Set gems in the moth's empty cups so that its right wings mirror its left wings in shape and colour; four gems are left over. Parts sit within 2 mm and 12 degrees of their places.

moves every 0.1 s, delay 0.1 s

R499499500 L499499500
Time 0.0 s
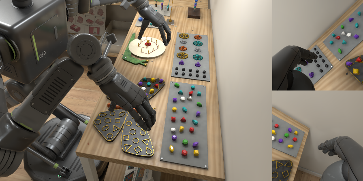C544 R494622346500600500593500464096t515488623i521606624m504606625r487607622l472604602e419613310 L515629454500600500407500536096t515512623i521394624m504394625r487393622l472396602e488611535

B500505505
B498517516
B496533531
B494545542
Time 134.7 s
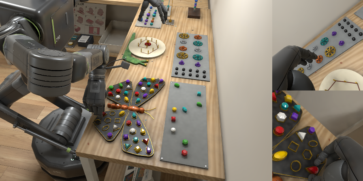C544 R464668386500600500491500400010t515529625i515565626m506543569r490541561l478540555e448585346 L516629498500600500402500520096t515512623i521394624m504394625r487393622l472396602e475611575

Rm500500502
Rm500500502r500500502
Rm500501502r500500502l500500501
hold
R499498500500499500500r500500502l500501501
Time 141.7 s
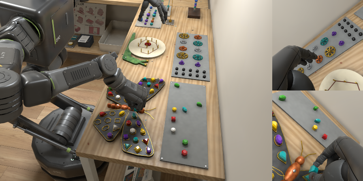C544 R492661384501600500600499494003t515533625i516559626m507544566r490541559l478540553e412593327 L515629498500600500402500520096t515512623i521394624m504394625r487393622l472396602e476612575

R464507485500498501500e452524492
R480515492500497501500e474517496
R493515497
R499509500
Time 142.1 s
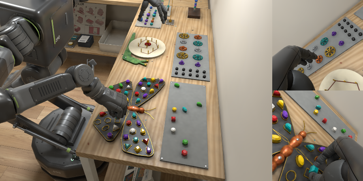C544 R480665379500600500600500498003t515533625i516559626m507544566r490541559l478540553e399600325 L515629498500600500402500520096t515512623i521394624m504394625r487393622l472396602e476612575

hold
hold
R499499500
hold
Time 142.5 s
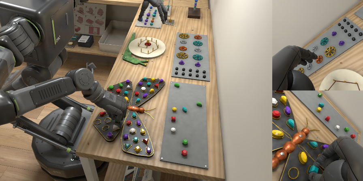C544 R480666379500600500600500498003t515533625i516559626m507544566r490541559l478540553e400600325 L515629498500600500402500520096t515512623i521394624m504394625r487393622l472396602e476611574

R500502500
R500505501
hold
hold
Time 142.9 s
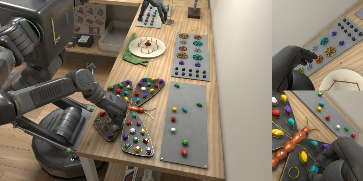C544 R480667379500600500600500498003t515534625i516559626m507544566r490541559l478540553e400600325 L515629498500600500402500520096t515512623i521394624m504394625r487393622l472396602e476611574

hold
hold
hold
hold
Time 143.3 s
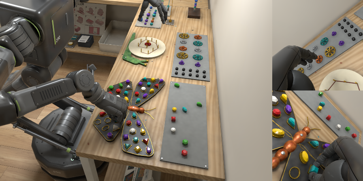C544 R480667379500600500600500498003t515534625i516559626m507544566r490541559l478540553e400600325 L515629498500600500402500520096t515512623i521394624m504394625r487393622l472396602e476611574

R500499501
hold
hold
hold
Rt500504499i501496499
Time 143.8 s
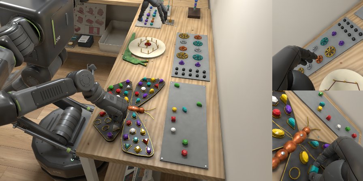C544 R480667379500600500600500498003t515533625i516559626m507544566r490541559l478540553e401600325 L515629498500600500402500520096t515512623i521394624m504394625r487393622l472396602e476611574

Rt499500500i500499500
Rt500499500i500501500
Rt500498500i499502500
Rt501498500i500502500
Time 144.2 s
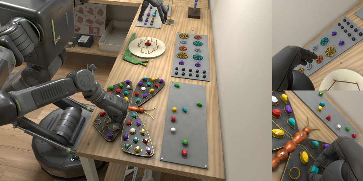C544 R480667379500600500600500498006t515532625i515560627m507544566r490541559l478540553e401600325 L515629498500600500402500520096t515512623i521394624m504394625r487393622l472396602e476611574

Rt501497500i500503500
Rt500496500i499506499m500500502r500500502l500500502
Rt500498500i499504499m500501504r500499505l500500503
Rl500500503
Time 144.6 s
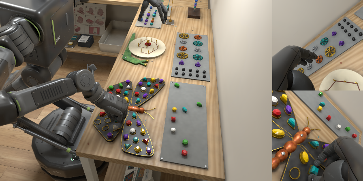C544 R480667379500600500600500498012t515528625i515565626m507545569r490541562l478540556e401600325 L515629498500600500402500520096t515512623i521394624m504394625r487393622l472396602e476611574

Rt500501500m499501503r500499504
Ri500499500m499500502r500500502l500500502
Rm500500502r500500502
Rm500500502
Rm500500502
Rl501499501
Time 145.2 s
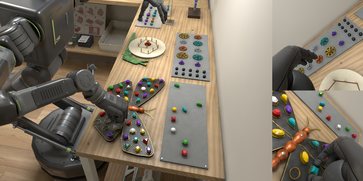C544 R480667379500600500600500498011t515529625i515565626m506545573r490540566l478540558e401600325 L515629498500600500402500520096t515512623i521394624m504394625r487393622l472396602e476611574

R499497500m500499501
R500488501500498500500m500499501
R502480503500496500500
R513480511500494500500m500500501l500500501
R524487520500492500500m500500501
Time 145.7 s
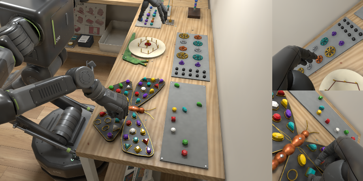C544 R483662382500600500600500503010t515529625i515564626m506544574r490540566l479539559e401598325 L515629498500600500402500520096t515512623i521394624m504394625r487393622l472396602e476611574

R536493529499491500500
R541496533500491500500
R544497536500491500500e560484519
R544498536500490500500e557486523
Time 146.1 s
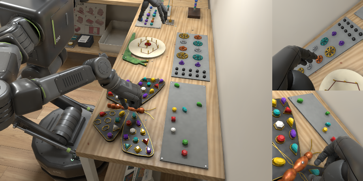C544 R499660394499600500599501516010t515529625i515564626m506544574r490540566l479539560e422593330 L516629498500600500402500520096t515512623i521394624m504394625r487393622l472396602e476611574

R544498536500490499500e553488526
R543498535500491499500
R544499535500491499500
R543500535500491499500
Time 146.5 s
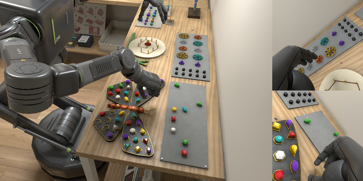C544 R516660408499600499596501528010t515529625i515564626m506544574r490540566l479539560e442589341 L515629498500600500402500520096t515512623i521394624m504394625r487393622l472396602e475611575

R544500535500490499500
R543501535501490499500
R543501535501490499500
R542502534500491500500
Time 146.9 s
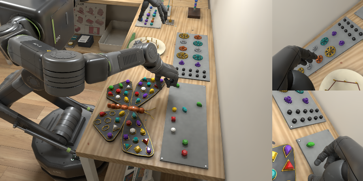C544 R533661421500600500591500540010t515529625i515564626m506544574r490540566l479539560e457590354 L516629498500600500402500520096t515512623i521394624m504394625r487393622l472396602e475611575

R535502528500492499500
R526503521500493499500
R513502510500495499500
R505500504
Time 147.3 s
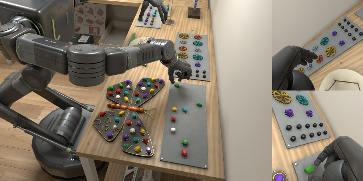C544 R542662429500600500588500548010t515529625i515564626m506544574r490540566l479539560e465594364 L516629499500600500402500520096t515512623i521394624m504394625r487393622l472396602e475611575

hold
hold
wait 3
R499499498
R499499497
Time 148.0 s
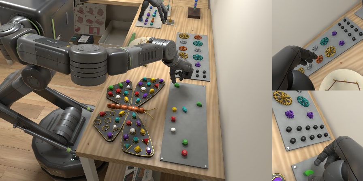C544 R542663429500600500588500548010t515529625i515564626m506544574r490540566l479539560e465594365 L516629499500600500402500520096t515512623i521394624m504394625r487393622l472396602e475611575

hold
hold
hold
R498510500
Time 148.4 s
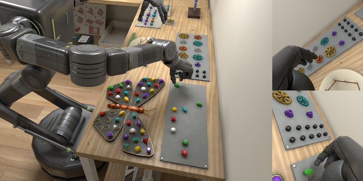C544 R542663428500600500588500548010t515529625i515564626m506544574r490540566l479539560e465594364 L516629499500600500402500520096t515512623i521394624m504394625r487393622l472396602e475611575

R498520500e503508503
R498519500
R499507500
hold
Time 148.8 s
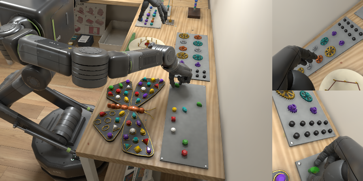C544 R542669428500600500588500548010t515529625i515564626m506544574r490540566l479539560e466596365 L516629499500600500402500520096t515512623i521394624m504394625r487393622l472396602e475611575

hold
hold
Rt500507500i501494500
hold
Rt500507500i501493500
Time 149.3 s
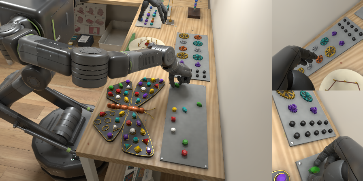C544 R542669428500600500588500548006t515532625i515562626m506544574r490540566l479539560e466596365 L516629499500600500402500520096t515512623i521394624m504394625r487393622l472396602e475611575

Rt500503499
Rt501506498i501494498m500500499r500500499l500500499
Rt501507497i501493497m500500497r500500497l500500497
Rt500509497i501492497l501500497
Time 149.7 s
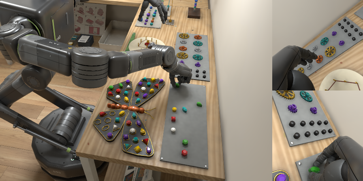C544 R542669428500600500588500548002t515534625i516559626m506544574r490540566l478539559e466596365 L516629499500600500402500520096t515512623i521394624m504394625r487393622l472396602e475611575

Rt500508498m500500497r500500497
Ri501492498m500500497r500500497l501501498
Rm500500497l500500498
hold
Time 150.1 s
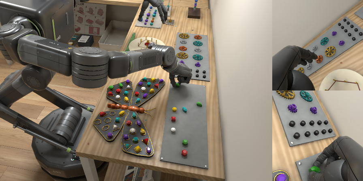C544 R542669428500600500588500548002t515535625i516559626m506544569r490540561l479540555e466596365 L516629499500600500402500520096t515512623i521394624m504394625r487393622l472396602e475611575

R499497499m500500497r500501498l500501498
R499488499500503500500
R496479497501506500500
R486479489500513500500
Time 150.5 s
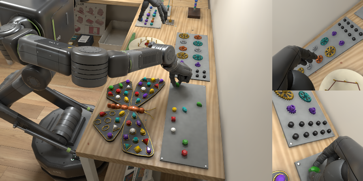C544 R541664428500600500590500544002t515535625i516559626m507544567r490541560l479541554e465594365 L516629499500600500402500520096t515512623i521394624m504394625r487393622l472396602e475611575

R473487479500520500500
R463493470500525500500
R457495466500527500500
R455496464500528500500
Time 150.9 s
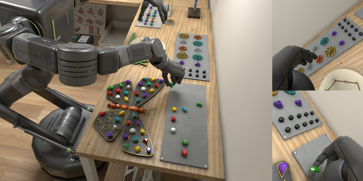C544 R530661418500600500598500518002t515535625i516559626m507544567r490541560l479541554e458588355 L515629499500600500402500520096t515512623i521394624m504394625r487393622l472396602e475611575

R454497464500528500500
R455497464500528500500
R454498464500528501500
R454498464500528501500e475497480
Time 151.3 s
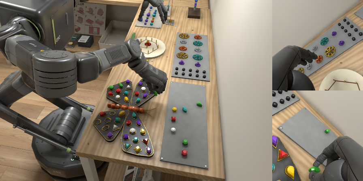C544 R513660405501600500598499481002t515535625i516559626m507544567r490541560l479541554e447587345 L516629498500600500402500520096t515512623i521394624m504394625r487393622l472396602e475611575

R454499464500528501500e476496483
R454499464500528501500e476500484
R454500464500528501500e476503485
R454500464500528501500
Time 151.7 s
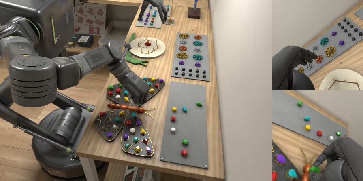C544 R493660390501600501582499443002t515535625i516559626m507544567r490541560l479541554e437587338 L515629498500600500402500520096t515512623i521394624m504394625r487393622l472396602e475611575

R455500464499528501500
R454501464499529502500
R455502465500528502500
R459503468500527501500
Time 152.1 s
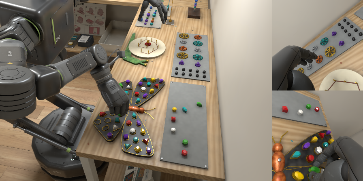C544 R479660378501600500560500420002t515535625i516559626m507544567r490541560l479541554e426590332 L515629498500600500402500520096t515512623i521394624m504394625r487393622l472396602e475611575

R466505473500525501500
R478511483499520501500
R489516492500513502500
R497513499500506501500
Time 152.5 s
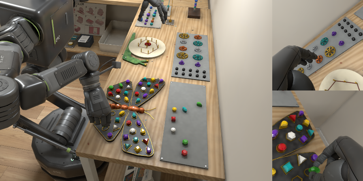C544 R469664370501600500536500407002t515535625i516559626m507544567r490541560l479541554e421593330 L515629498500600500402500520096t515512623i521394624m504394625r487393622l472396602e475611575

hold
R499500500499501500500
hold
Rt499508498r500501499
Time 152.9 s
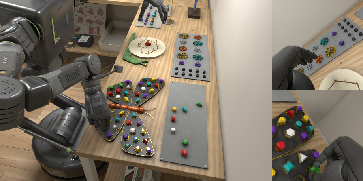C544 R469666370500600500534500406002t515535625i516559626m507544567r490541560l479541554e423594330 L515629498500600500402500520096t515512623i521394624m504394625r487393622l472396602e475611575

hold
hold
hold
R500499502
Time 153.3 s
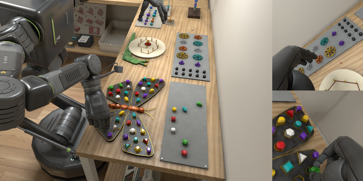C544 R469666370500600500534500406002t515535625i516559626m507544567r490542559l479541554e423594330 L516629498500600500402500520096t515512623i521394624m504394625r487393622l472396602e476611575

hold
hold
hold
R499499500500502500500
R500500500500503500500
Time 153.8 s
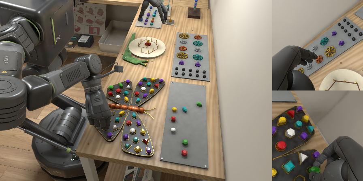C544 R470666371500600500534500406002t515535625i516559626m507544567r490542559l479541554e423594330 L516629498500600500402500520096t515512623i521394624m504394625r487393622l472396602e476611575

R500503501500503500500e506498502
R500504501
R499503500
hold
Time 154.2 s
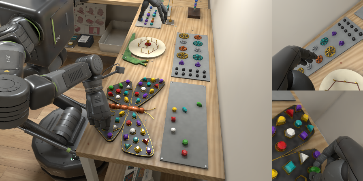C544 R470667371500600500531500405002t515535625i516559626m507544567r490542559l479541554e425594331 L516629498500600500402500520096t515512623i521394624m504394625r487393622l472396602e476611575

R499500500
hold
hold
Rt500504499i501496499
Rt501500500i500499500
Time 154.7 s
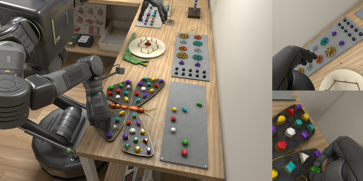C544 R470668371500600500531500405002t515535625i516559626m507544567r490542559l479541554e425594331 L516629498500600500402500520096t515512623i521394624m504394625r487393622l472396602e476611575

Rt500499500i500501500
Rt500498500i500502500
Rt500498500i500502500
Rt500497500i500503500
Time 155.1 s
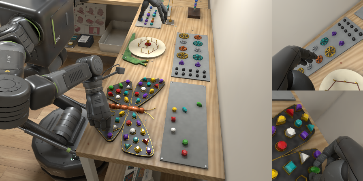C544 R470668371500600500531500405005t515532625i516561626m507544567r490542559l479541554e425594331 L516629498500600500402500520096t515512623i521394624m504394625r487393622l472396602e476611575

Rt500495500i499505500m500500502r500500502l500500502
Rt500496499i499504499m500498504r500500503
Rt500498499i499502499m500499504r499500504
Rm500499504l500500502
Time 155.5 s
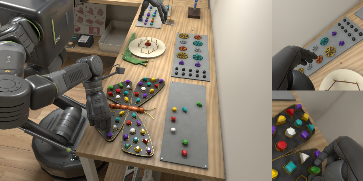C544 R470668371500600500531500405011t515528624i515565625m507543570r490542562l478541555e425594331 L516629498500600500402500520096t515512623i521394624m504394625r487393622l472396602e476611575

hold
Rm500500502r500500502l500500502
Rm500501502
Rl500499501
Rr500499501
hold
Rr500499501l501499501
R499497500
R500488500r500500501
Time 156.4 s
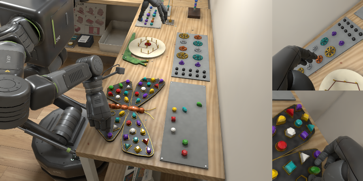C544 R470668371500600500531500405011t515529624i515566625m507544574r490540565l478540559e425594331 L516629498500600500402500520096t515512623i521394624m504394625r487393622l472396602e476611575

R503479500l500500501
R517480500500501500500
R533487499
R548494498500501500500
